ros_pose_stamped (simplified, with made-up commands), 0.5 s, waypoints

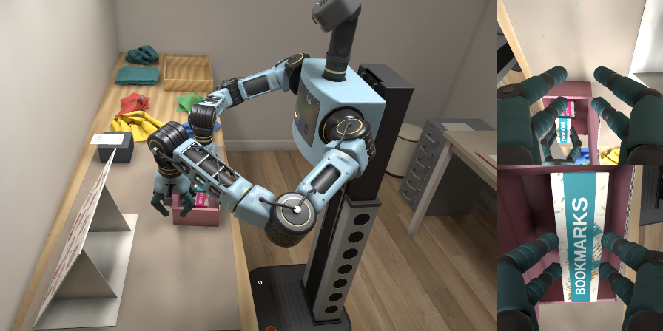R 412 -54 925, -1 -1 -100, -98 18 1, 39, tips 19 -27 131, 19 28 131, -19 28 131, -19 -27 131. L 501 218 1027, -4 -16 -99, 99 -13 -1, 26, tips 18 21 132, 19 -21 131, -19 -21 131, -19 21 131. Base. Camera 482 958 1669, -18 -81 -57, -98 16 8
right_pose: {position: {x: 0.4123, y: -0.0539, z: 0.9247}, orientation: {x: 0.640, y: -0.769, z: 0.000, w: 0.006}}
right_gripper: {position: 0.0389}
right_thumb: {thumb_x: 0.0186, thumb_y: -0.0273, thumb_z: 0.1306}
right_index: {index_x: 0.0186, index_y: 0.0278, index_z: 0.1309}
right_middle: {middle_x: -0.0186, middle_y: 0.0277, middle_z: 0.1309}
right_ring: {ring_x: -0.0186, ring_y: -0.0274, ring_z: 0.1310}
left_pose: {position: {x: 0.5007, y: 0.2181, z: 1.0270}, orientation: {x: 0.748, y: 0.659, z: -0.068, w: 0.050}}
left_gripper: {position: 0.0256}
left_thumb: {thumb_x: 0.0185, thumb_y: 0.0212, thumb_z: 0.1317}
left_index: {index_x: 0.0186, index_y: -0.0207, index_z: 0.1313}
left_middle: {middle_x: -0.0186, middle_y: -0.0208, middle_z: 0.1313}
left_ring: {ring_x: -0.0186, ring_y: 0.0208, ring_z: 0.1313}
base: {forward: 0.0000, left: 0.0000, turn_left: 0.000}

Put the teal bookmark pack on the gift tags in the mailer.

right_pose: {position: {x: 0.4152, y: -0.0368, z: 0.9247}, orientation: {x: 0.661, y: -0.750, z: 0.001, w: 0.001}}
right_gripper: {position: 0.0240}
right_thumb: {thumb_x: 0.0186, thumb_y: -0.0174, thumb_z: 0.1282}
right_index: {index_x: 0.0186, index_y: 0.0109, index_z: 0.1264}
right_middle: {middle_x: -0.0186, middle_y: 0.0108, middle_z: 0.1264}
right_ring: {ring_x: -0.0186, ring_y: -0.0104, ring_z: 0.1264}
left_pose: {position: {x: 0.5002, y: 0.2181, z: 1.0272}, orientation: {x: 0.748, y: 0.659, z: -0.069, w: 0.050}}
left_gripper: {position: 0.0259}
left_thumb: {thumb_x: 0.0185, thumb_y: 0.0211, thumb_z: 0.1317}
left_index: {index_x: 0.0186, index_y: -0.0210, index_z: 0.1314}
left_middle: {middle_x: -0.0186, middle_y: -0.0207, middle_z: 0.1315}
left_ring: {ring_x: -0.0186, ring_y: 0.0211, ring_z: 0.1314}
base: {forward: -0.0001, left: -0.0001, turn_left: 0.000}
